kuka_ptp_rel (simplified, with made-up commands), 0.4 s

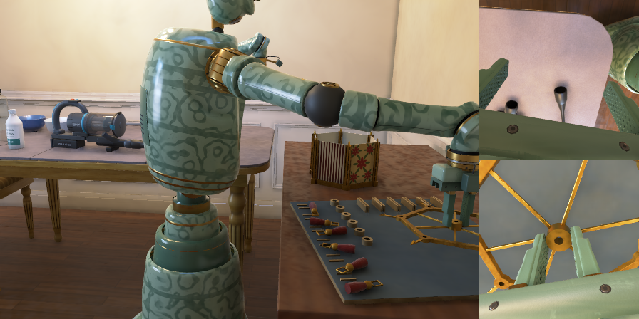R joints 74 66 -65 51 113 -102 -66, 487 -628 79, -1 0 -100, 99 -16 0, 27. L joints 21 86 8 130 150 -136 62, 341 392 241, 1 0 -100, -50 -87 0, 110. Torso joints 275. Base. Camera -174 -1359 435, 23 94 -25, 97 -24 1

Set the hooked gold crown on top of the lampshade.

R: PTP_REL {A1 5.76, A2 4.81, A3 -2.80, A4 24.62, A5 6.57, A6 -9.42, A7 26.74}
R: GRIP(0.0)
L: PTP_REL {A1 -0.27, A2 0.05, A3 0.45, A4 0.06, A5 0.22, A6 -0.12, A7 0.14}
